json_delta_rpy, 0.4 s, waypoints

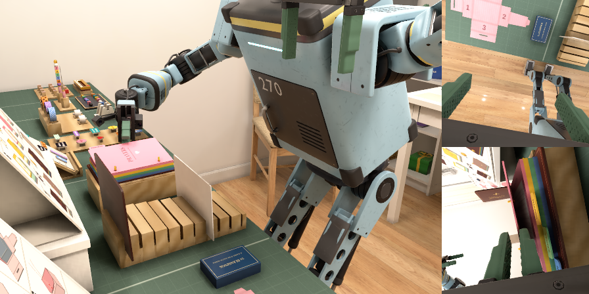R 461 -201 115, 32 93 -19, 0 -20 -98, 13. L 330 354 402, 0 0 -100, 0 -100 0, 110. Base. Camera 738 810 506, -45 -81 -38, -87 49 0

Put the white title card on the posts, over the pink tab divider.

{"right": {"position": {"x": -1.0, "y": -22.3, "z": 15.0}, "rotation": {"roll": 0.0, "pitch": -0.1, "yaw": 0.0}, "grip": 0.17}, "left": {"position": {"x": -0.7, "y": -0.3, "z": 1.2}, "rotation": {"roll": 0.2, "pitch": -0.2, "yaw": 0.1}}, "base": {"forward": 0.1, "left": 0.2, "turn_left": 0.0}}
